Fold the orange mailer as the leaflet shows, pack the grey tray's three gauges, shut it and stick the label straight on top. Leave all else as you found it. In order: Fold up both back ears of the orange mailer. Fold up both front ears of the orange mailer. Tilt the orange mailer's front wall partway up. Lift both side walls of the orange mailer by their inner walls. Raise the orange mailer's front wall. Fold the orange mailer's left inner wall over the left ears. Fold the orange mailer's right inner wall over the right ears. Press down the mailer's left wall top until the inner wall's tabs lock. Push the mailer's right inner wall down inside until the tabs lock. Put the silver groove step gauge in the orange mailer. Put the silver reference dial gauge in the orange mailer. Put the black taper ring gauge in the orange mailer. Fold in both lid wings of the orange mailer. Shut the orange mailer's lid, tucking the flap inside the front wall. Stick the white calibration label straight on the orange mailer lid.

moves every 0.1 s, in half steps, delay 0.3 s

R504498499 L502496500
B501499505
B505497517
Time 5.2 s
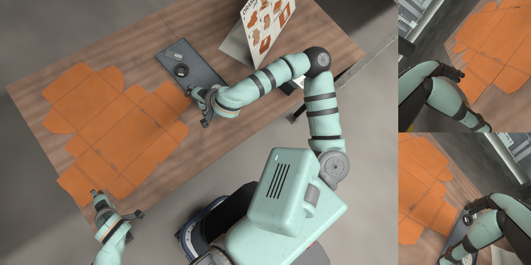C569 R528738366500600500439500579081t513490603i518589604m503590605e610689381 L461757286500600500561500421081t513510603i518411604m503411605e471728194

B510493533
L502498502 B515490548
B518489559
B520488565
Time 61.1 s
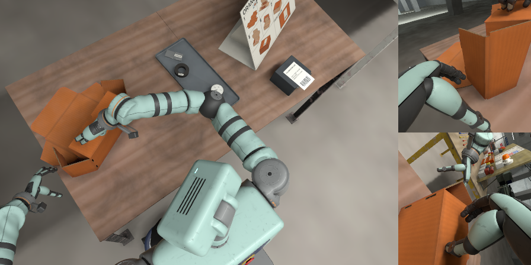C569 R444752340477596518416490446049t512508605i518570605m504569606e540733365 L414776306554582520534501406077t513506605i518416605m504416605e413717209

Rt512503500
Rt512504499
Lt500489499i501485494m500487498
Lt499481501i502483493m500484497
Lt499466500i502484493m500485497
Rt511505500 Li502488493m500490498
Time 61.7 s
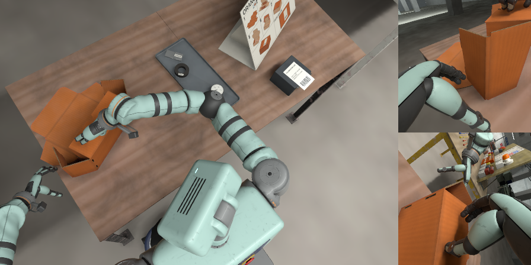C569 R444752340477596518416490446049t513508605i518570605m504569606e540733365 L414776307554582520534501406077t513506605i518416605m504416605e413717209

Lt501479499m500492499
Lm500495499
hold
Rt510506501
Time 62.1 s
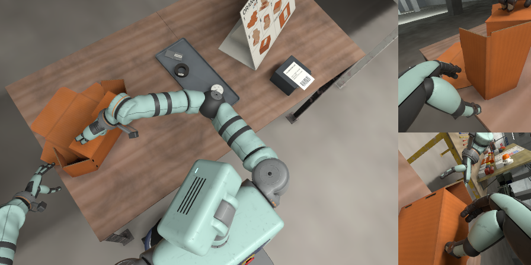C569 R444752340477596518416490446049t513508604i518570605m504569606e540733365 L414776307554582520534501406067t512478606i520397598m504399602e413717209

hold
hold
R500520500 L527498516500500498500
L551498531499502496500
Rt510507500 L552498539501504496500
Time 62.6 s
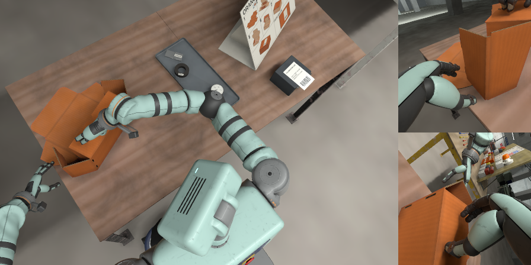C569 R444752340477596518416490446049t513508604i518570605m504569606e540733365 L414776307554582520534501406061t513468605i520394596m503394601e413717209

L543498545501504496500
L527500551503506492500i500495496e488528544
L514500555504510487500i501493494e489538552
L515500552504516485500i501493494
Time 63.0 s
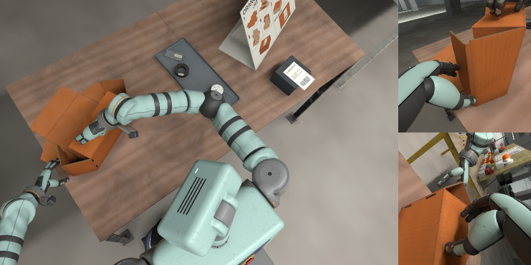C569 R444752340477596518416490446049t513508605i518570605m504569606e540733365 L422776312556581519532500405061t513467605i520394595m503394601e412719213

L520500544504520485500i502494494
L519500532504524485500t500499499i501500500
L513500522502526486500t500498498i500503502
L508500513502526484500t500496498
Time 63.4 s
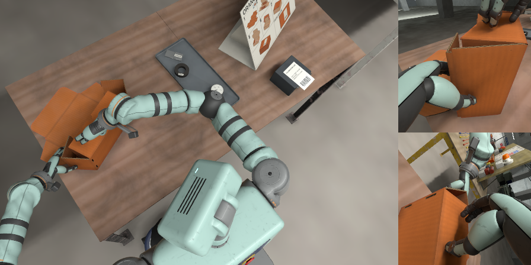C569 R444752340477596518416490446048t513509604i518570605m504569606e540732365 L427776323564575516525500403063t513468605i520390592m503394601e410726223

L507500507500526484500t501496498i499502501e508546541
Rt511507500 L505500503500528486500t502494498i499497497e510548543
L505500503500528486500t504493499i500493494
L505500503500526484500t506493499e515536552
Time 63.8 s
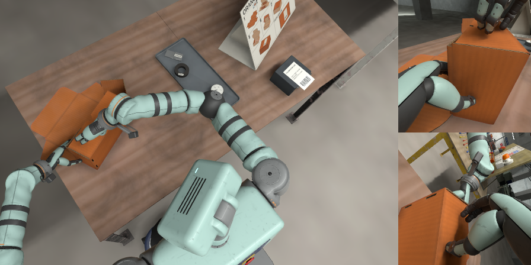C569 R444752340477596518416490446048t512509604i518570605m504569606e540732365 L430776328574567504505500400062t512468604i520393594m503394601e410735232

L506500503498524486500t507494499i502493494e517536552
L506500503499516492500t506494499i503494494
Lt504494499i501500500
Rt512507500 Lt501494499i500504503
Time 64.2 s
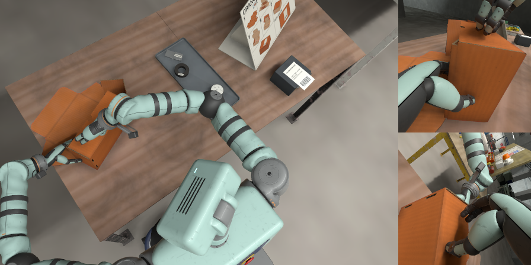C569 R444752340477596518416490446048t512509604i518570605m504569606e540733365 L431776328581558488485500401062t512467604i519391593m503393601e413744242

hold
Rt512508500 L504498501498500500500i499503502m501501501
Lt502492497i500497498
hold
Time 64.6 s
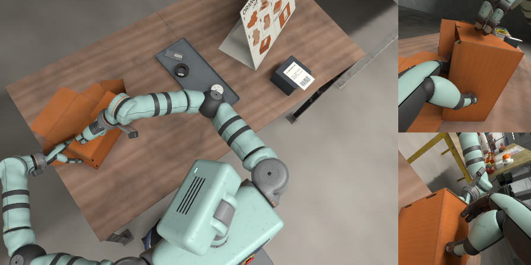C569 R444752340477596518416490446049t512509605i518570605m504569606e540733365 L431776328582555482478501402063t515468605i521390592m503393601e414747246

Lt498499499i499505503m500508502
Lt497499499i498514509m499516505
Lt496499498i498518510m499520506
Lt496497498i500519508m499520504
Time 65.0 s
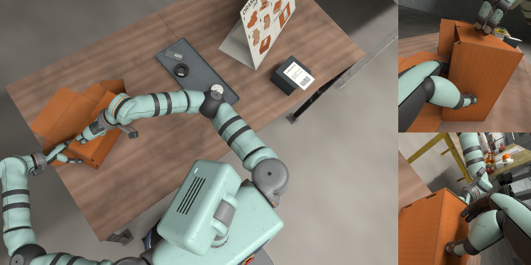C569 R444752340477596518416490446048t512509605i518570605m504569606e540733365 L431776328582554481477500403062t514467605i520392594m504394602e414746246

Rt512507499 Lt498494497i502520506m499521502
Lt501492498i503520505m500521501
Lt505489497i503521502m500520498
Lt508485496i503521501m501520497
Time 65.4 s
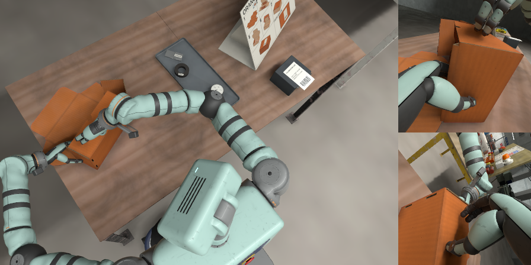C569 R444752340477596518416490446047t512510605i518570605m504569606e540733365 L432776328582555481478500403047t511469604i518408603m503412607e414746246

Lt510482493i501521499m501519495
Rt512507500 Lt511480491i498520497m501518494
Lt510481491i496519496m501518493
Lt509480491m501518492
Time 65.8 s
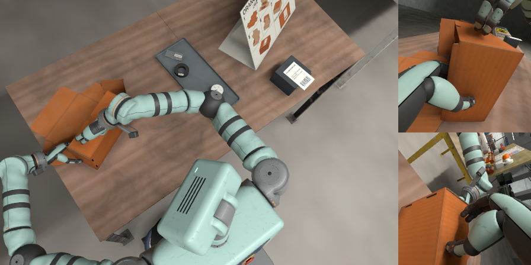C569 R444752340477596518416490446048t512509604i518570605m504569606e540733365 L431776328582555481478500403022t512467604i522432607m503435607e414746246

hold
hold
hold
Rt510508501 L504496499500512500500t499495498i495510498m499501500
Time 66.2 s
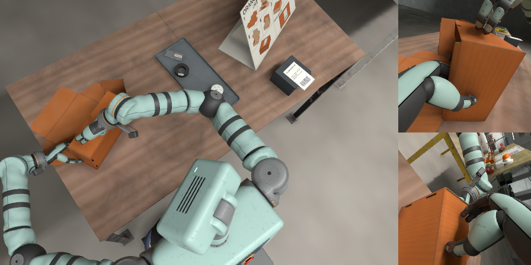C569 R444752340477596518416490446048t513509604i518570605m504569606e540732365 L431777328582555481478500403015t514468604i523439607m504441605e414746246

L504496499500524500500t501481491i495520494m500506498e515514550
L505494503500530500500t503468482i495527489m500509497e525526563
L504498501498528500500t506463478i497530487m500511496
Rt509506500 L502500502498518500500i500528488
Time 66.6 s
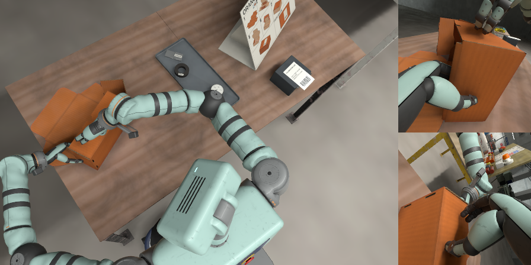C569 R444752340477596518416490446048t514509604i518570605m504569606e540732365 L431777328581555478474500403015t514469605i521441607m504442604e414746248

hold
Li499523490
Rt509506499 Lt505467479
Rt508506499
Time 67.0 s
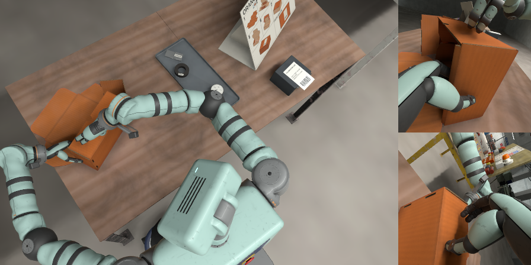C569 R444752340477596518416490446047t513510605i518570605m504569606e540733365 L432777328576554464457500410007t513466604i517447605m503447603e419750258

hold
hold
Rt508506500
Li497521490
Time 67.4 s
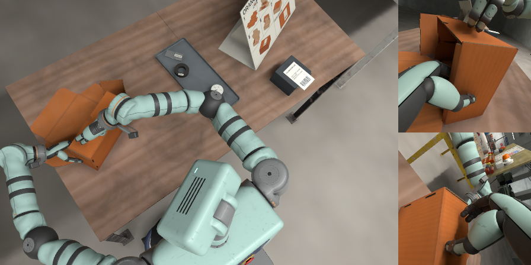C569 R444752340477596518416490446048t513509605i518570605m504569606e540733365 L432777327575555463456499410006t514466604i520447605m503447603e419750258

hold
Rt507506500
hold
R500514502t507503501i500502500m500503500
R500486502t508497501i500508500m500508500
R506458503t508489501i500513500m500513500 L503496504
R532450512494500503500t500485500i500512500m500512500 Lt504470481i499522490
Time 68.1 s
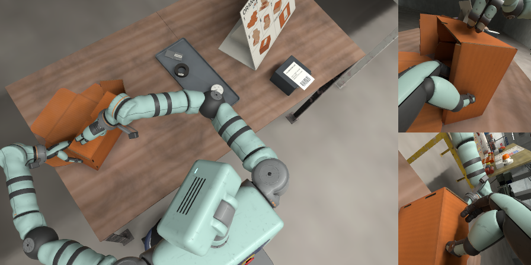C569 R444752340477596518416490446048t513509604i518570605m504569606e540733365 L432777327575555463456500410006t513465603i517447605m503447603e419750258

R560460524494500501500t494488500i500508500
R582476535494500499500
R595490543492498497500t495498499e579516531 L506494499502500502500e507506507
R599496547489498495500 L514490502508504513500i496520491m500508497e506510503
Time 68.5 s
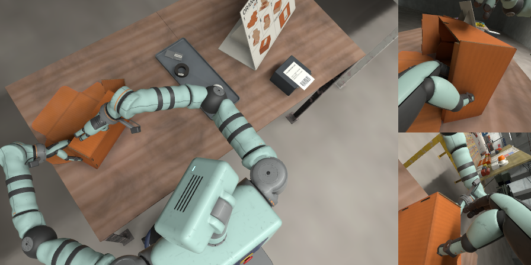C569 R448745342476596516416488447072t519498605i518583605m504582606e542729367 L431777328575554463456500410004t513463602i519447605m503446603e419750258

R599496547491498495500 L523484503514510524500e506510497
R599496547491498495500 L527480502516512528500
R601496546491498495500 L526480500516510530500t504473483i491516494m501510496
R601496546491498495500 L526482500518510530500t506473483i491514494m501512495
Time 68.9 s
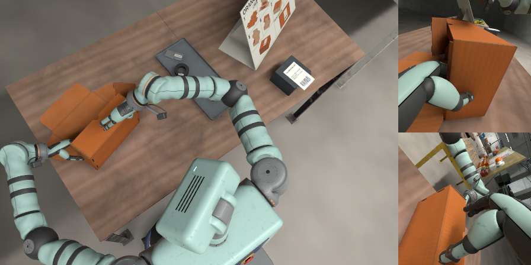C569 R468742352477597510416486447077t513495605i518585606m504584606e559731374 L433776329571561464454500411003t513462602i525448605m503445604e419751257

R599496547491498495500 L528484500520512527500
R599496547491498495500 L528488498520512527500t510474484i495519491m501513494
R599496547491498493500 L528490496520510527500
R597496545491498493500 L528492496520510527500i498521490
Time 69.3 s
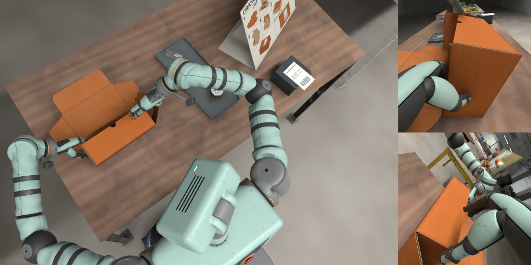C569 R489741361479598503417484447078t513494604i518585606m504584606e580731377 L438773329551579468447500415002t508461601i521448605m503444605e418752255

R597496545491498495500 L525494494520512526500t512474484i502523490m500512495
R599496545491498495500 L525496492520512526500
R595498543492498497500 L525498492522510527500t511473483i500521490
R577510534488500504500 L525500492522512527500i497519491
